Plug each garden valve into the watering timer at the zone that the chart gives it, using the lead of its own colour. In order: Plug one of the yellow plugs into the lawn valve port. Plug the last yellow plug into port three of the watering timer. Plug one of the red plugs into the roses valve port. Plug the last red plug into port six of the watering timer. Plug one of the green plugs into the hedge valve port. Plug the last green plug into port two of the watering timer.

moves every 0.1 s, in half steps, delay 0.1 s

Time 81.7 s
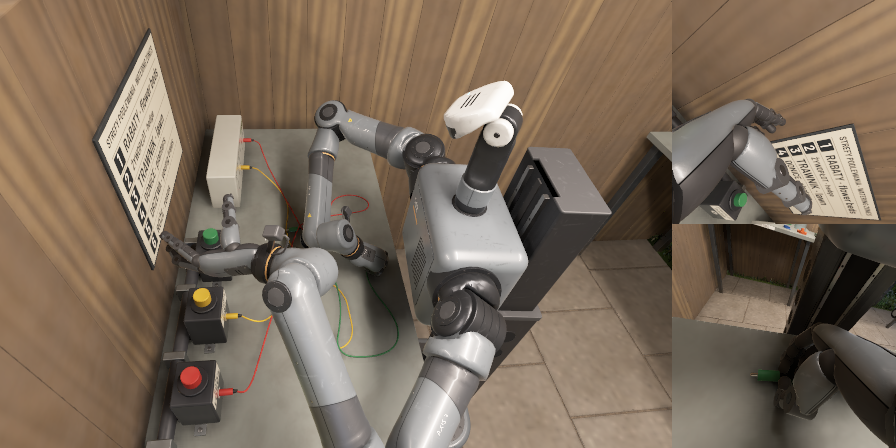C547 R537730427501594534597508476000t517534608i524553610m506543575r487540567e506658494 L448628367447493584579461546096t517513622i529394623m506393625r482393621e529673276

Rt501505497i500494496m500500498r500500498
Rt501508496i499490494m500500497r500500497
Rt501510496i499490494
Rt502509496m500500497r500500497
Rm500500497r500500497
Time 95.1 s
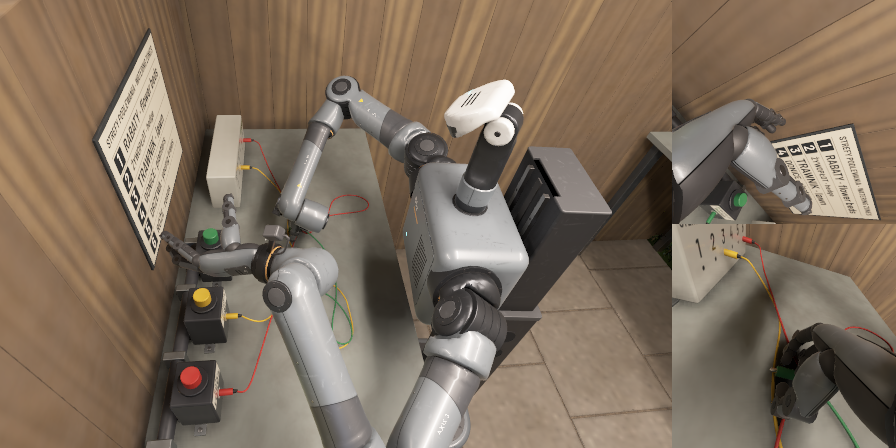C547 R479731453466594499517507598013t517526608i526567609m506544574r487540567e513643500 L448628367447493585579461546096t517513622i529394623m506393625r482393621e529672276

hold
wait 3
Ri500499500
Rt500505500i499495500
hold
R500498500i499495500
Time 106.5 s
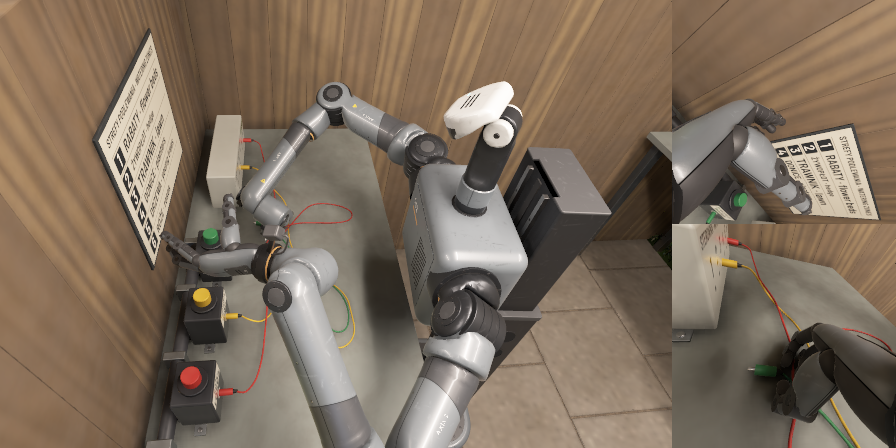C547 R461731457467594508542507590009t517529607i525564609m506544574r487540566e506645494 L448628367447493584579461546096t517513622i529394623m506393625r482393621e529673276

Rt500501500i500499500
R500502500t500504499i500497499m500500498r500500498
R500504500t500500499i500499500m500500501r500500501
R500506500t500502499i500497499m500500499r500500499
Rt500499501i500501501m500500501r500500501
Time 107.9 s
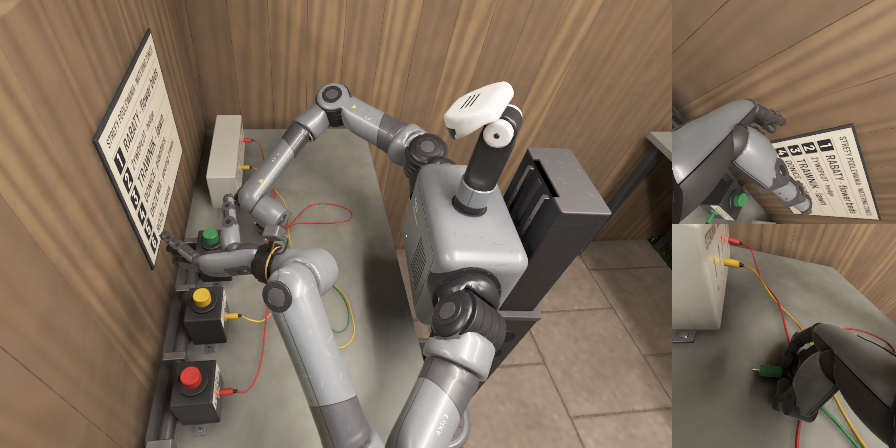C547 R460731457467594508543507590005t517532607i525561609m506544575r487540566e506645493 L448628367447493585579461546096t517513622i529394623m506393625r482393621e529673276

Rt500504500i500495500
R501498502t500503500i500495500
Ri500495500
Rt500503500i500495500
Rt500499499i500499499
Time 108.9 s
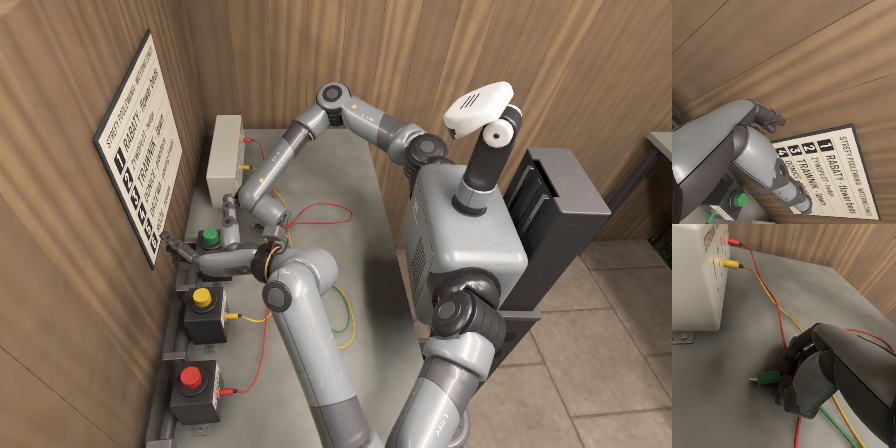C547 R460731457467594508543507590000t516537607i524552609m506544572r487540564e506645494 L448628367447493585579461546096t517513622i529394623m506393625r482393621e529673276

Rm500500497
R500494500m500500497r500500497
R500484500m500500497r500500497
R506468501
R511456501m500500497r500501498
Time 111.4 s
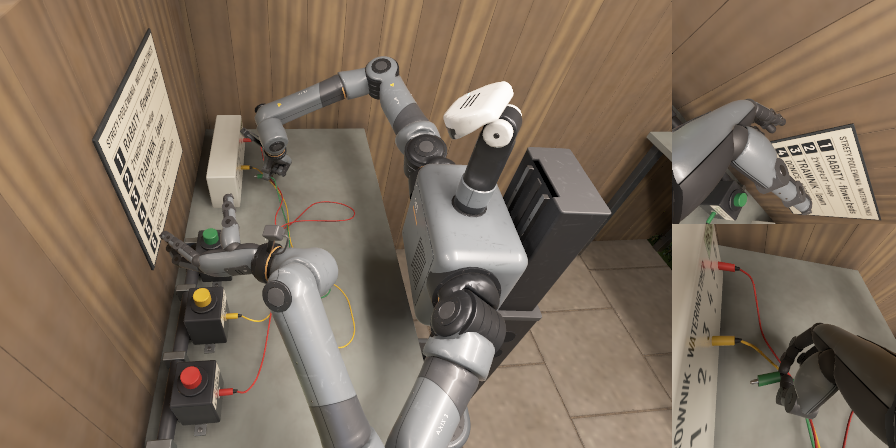C547 R455718498467593483546531583000t516538607i524552608m506545564r487542557e537635513 L448628367447493584579461546096t517513622i529394623m506393625r482393621e529673276

R458518503500514500500
R462510500500508500500
R472502500
R483498498
R487496497
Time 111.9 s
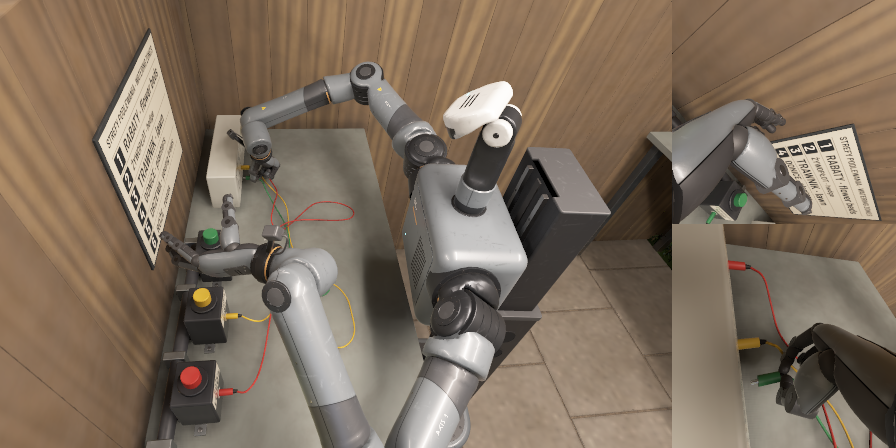C547 R447721499466593486552531580000t516538607i524552608m506545564r487542557e528637510 L448628367447493584579461546096t517513622i529394623m506393625r482393621e529673276

R487496497
R487498497
R489498496
R492496496
hold
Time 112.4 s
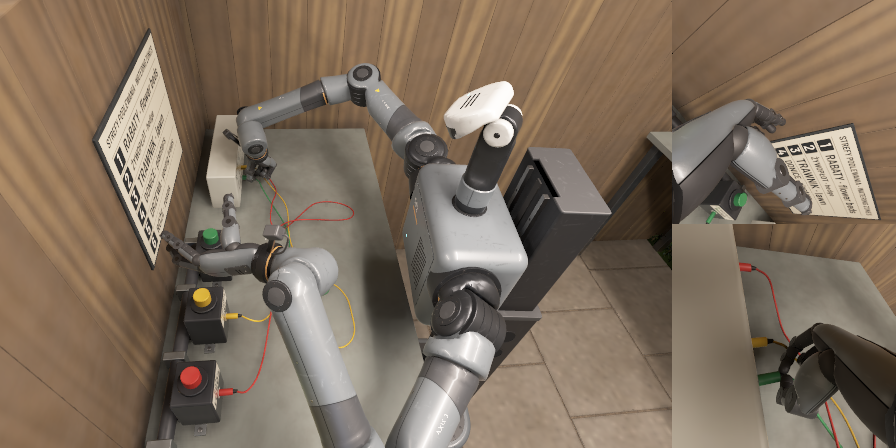C547 R444720498466593486552531580000t516538607i524552608m506545564r487542557e526638509 L448628368447493585579461546096t517513622i529394623m506393625r482393621e529673276

hold
hold
R491498495 L499500498
R485498494
R482496494
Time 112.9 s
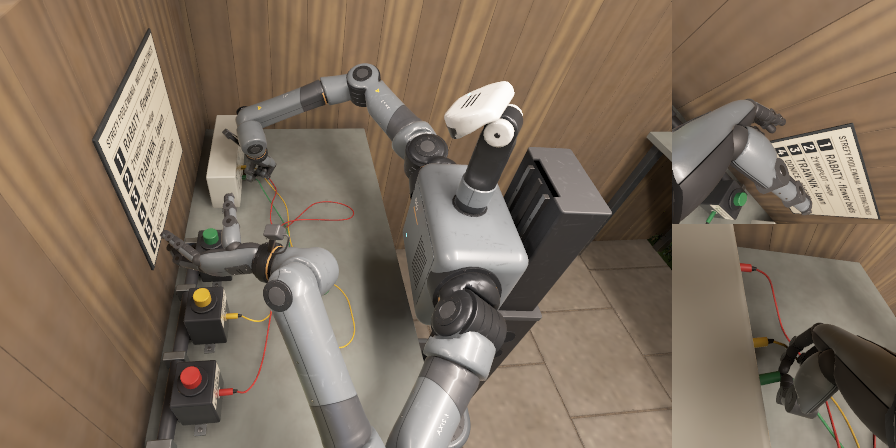C547 R444720498466593486552531580000t516538607i524553609m506545564r487542557e526638509 L449628368447493585579461546096t517513622i529394623m506393625r482393621e529673276

R482496494
R481496492
R478496492
R477496491
R477496491
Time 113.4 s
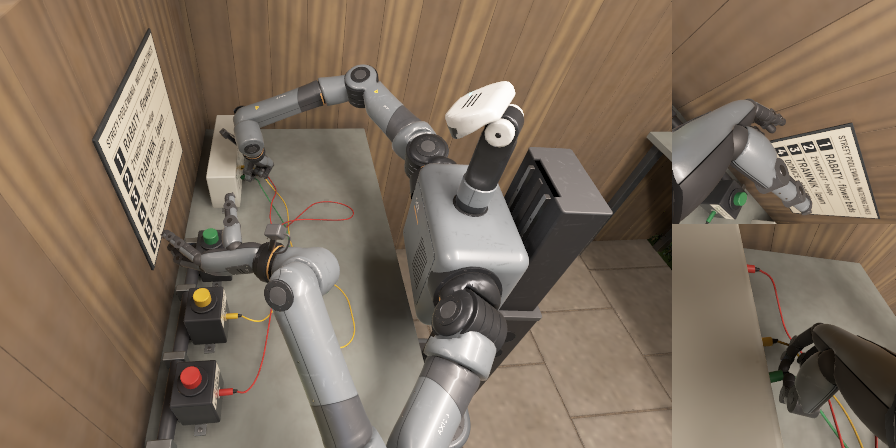C547 R442719498466593486552531579000t514541605i525555610m506545564r487542557e524639508 L449628368447493585580461546096t517513622i529394623m506393625r482393621e529673276

R481498492
hold
hold
hold
R492498496
R499500498
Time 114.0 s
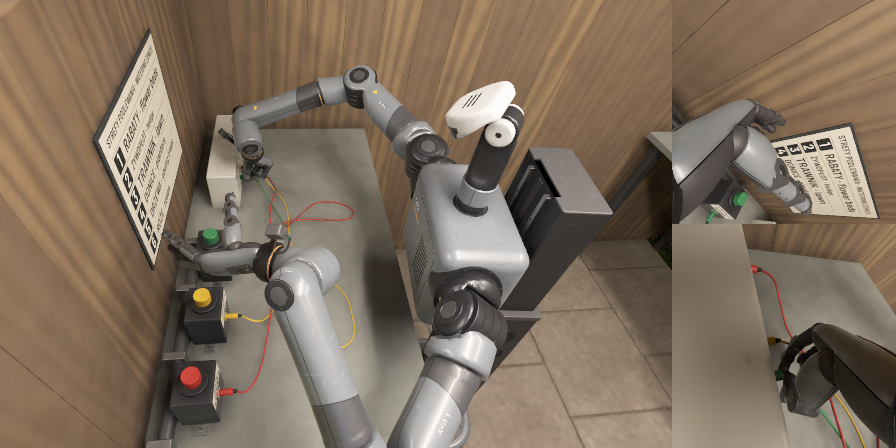C547 R441720498465593486552531579000t513541605i525555610m506545564r487542557e523639507 L449628368447493585579461546096t517513622i529394623m506393625r482393621e529673276

R503500500
R504500502
hold
R503500500 L500500503
R503500500
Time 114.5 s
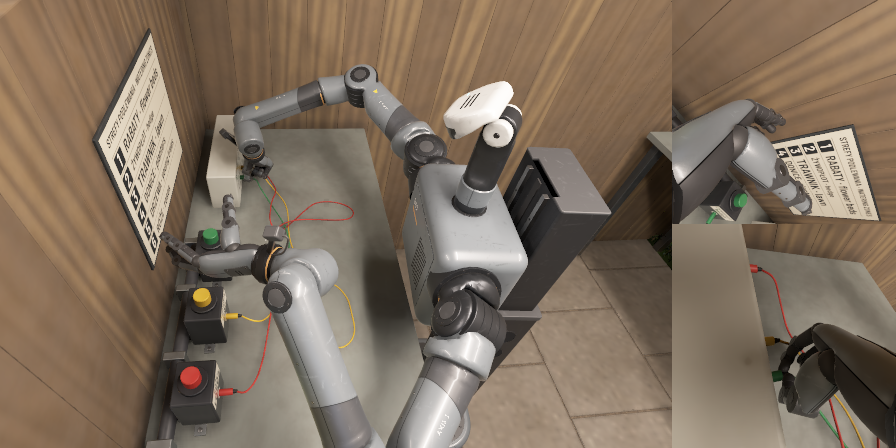C547 R442720498465593485551532580000t514540606i525554610m506545564r487542557e524639508 L448628367447493584579461547096t517513622i529394623m506393625r482393621e529673276

hold
R501498502
hold
Rt504506497i499491494m500500501
Rt504500499i500498497m500499505r500499503
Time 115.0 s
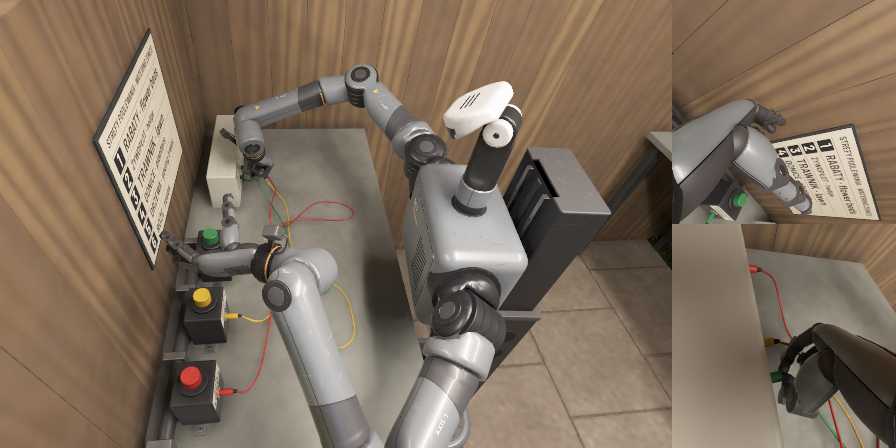C547 R442720498465593485551532580000t514539606i524553609m506545564r487542557e525639508 L448628368447493584579461546096t517513622i529394623m506393625r482393621e529673277

R502498499t503494501i501506499m500498508r500500506 L502500499
Rt503492502i501509500m500500506r500500507
R499498498t502492502i501510501m500500506r500500506 L502500499
Rt502493501i501508501m500500505r500499504
Rt502494501m500500504
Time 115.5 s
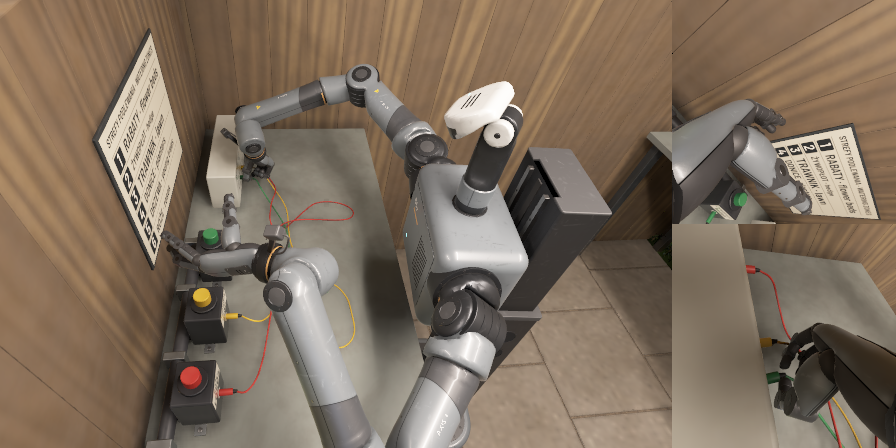C547 R442720498465593486551532580006t517531608i525563609m506544573r487541565e525638508 L448628368447493585579461546096t517513622i529394623m506393625r482393621e529673276

Rt500498500i500503500
Rt499501500
hold
Ri500499500
Rt500501500
Ri500498500
R508488501
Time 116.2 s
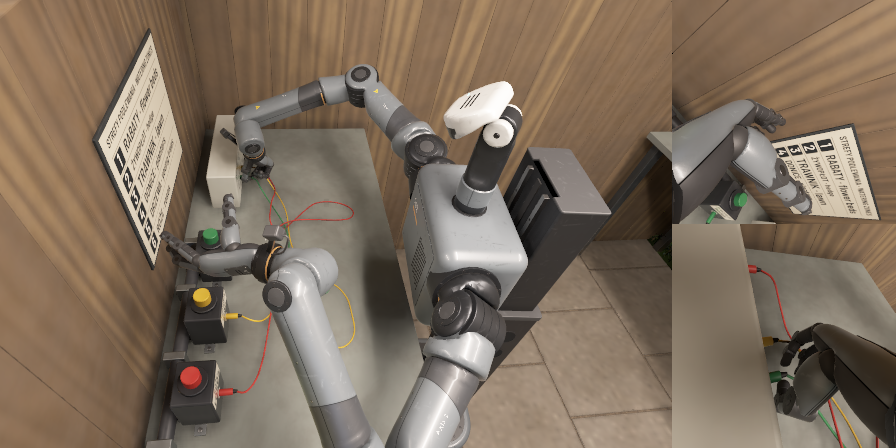C547 R442720498465593486551532580008t517530608i526564609m506544575r487541566e525639508 L448628367447493585579461546096t517513622i529394623m506393625r482393621e529673276

R523466502
R545452504t500493500i501507500
R572454506t500487500i501512500
R589460507t500484503i501516503
R594470508
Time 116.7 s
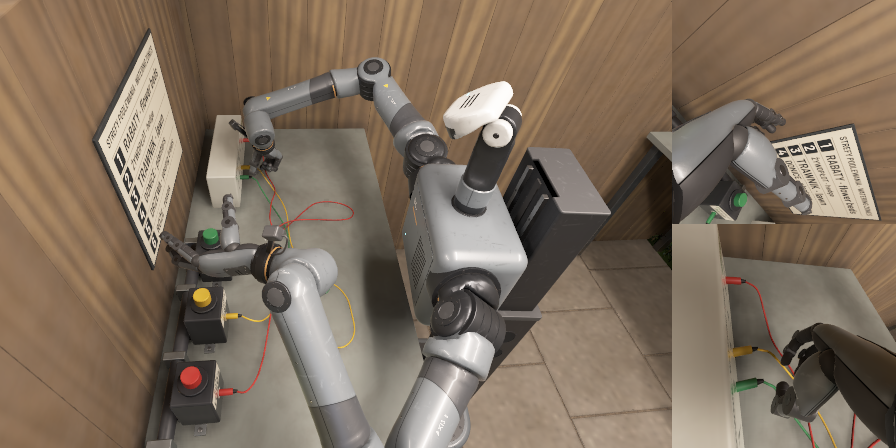C547 R452711499465593486551532580016t517525608i526569609m506544575r487541566e535634512 L448628367447493585579461546096t517513622i529394623m506393625r482393621e529673276

R589478507499500498500t500493502
R576484508
R551490505
R521496501
hold
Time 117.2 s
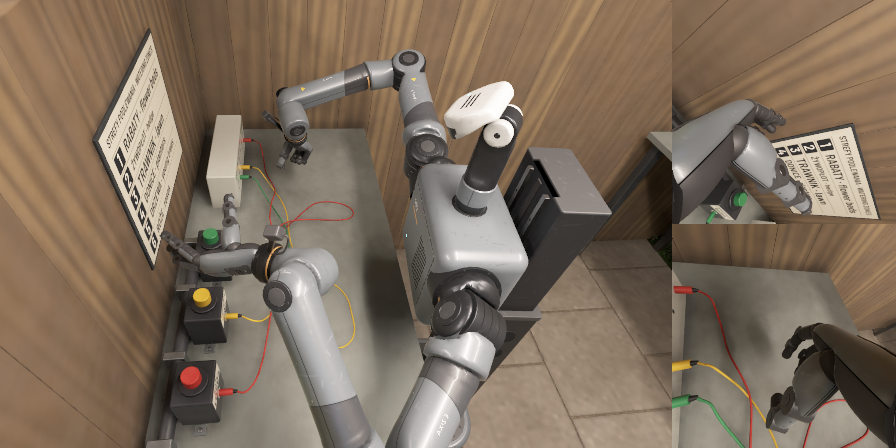C547 R473705501465593486551532580033t517512610i527580612m506544575r487541566e556630516 L449628368447493585579461546096t517513622i529394623m506393625r482393621e529673276

hold
R500500500
hold
hold
hold
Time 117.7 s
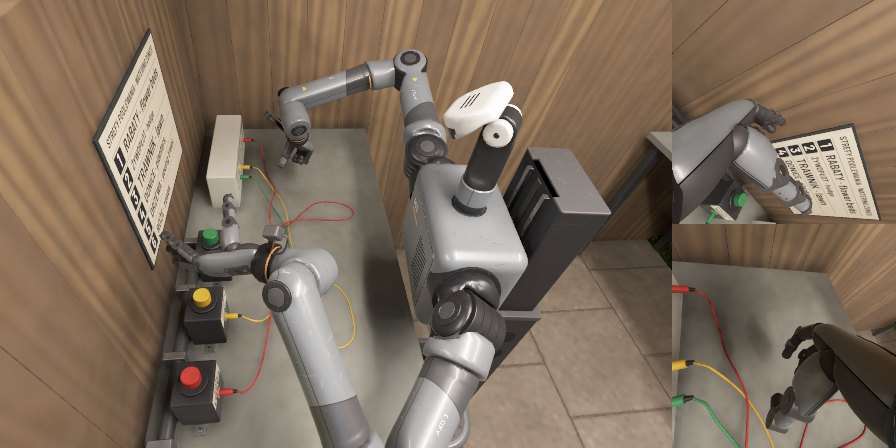C547 R474705501465593486551532580033t517512610i527580612m506544575r487541566e556630516 L448628368447493584579461546096t517513622i529394623m506393625r482393621e529673276

hold
hold
hold
hold
hold
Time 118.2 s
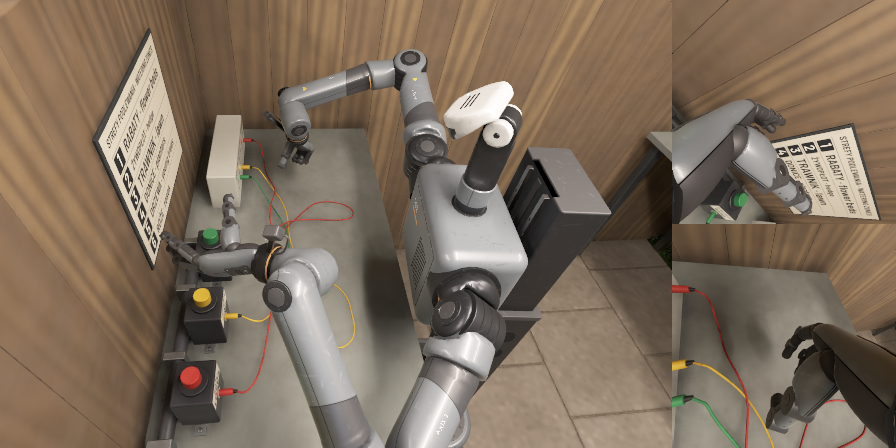C547 R474705501465593486551532580033t517512610i527580612m506544575r487541566e556630516 L448628367447493584579461546096t517513622i529394623m506393625r482393621e529673276

hold
hold
hold
hold
hold
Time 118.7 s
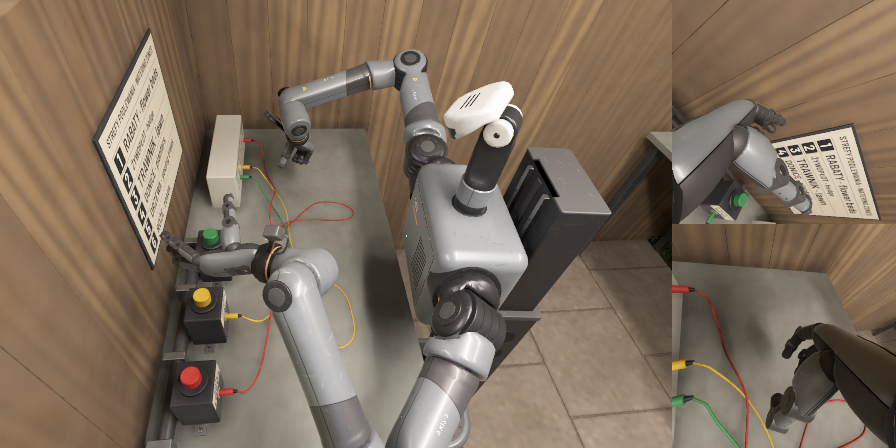C547 R474705501465593486551532580033t517512610i527580612m506544575r487541566e556630516 L448628367447493584579461546096t517513622i529394623m506393625r482393621e529673276

done
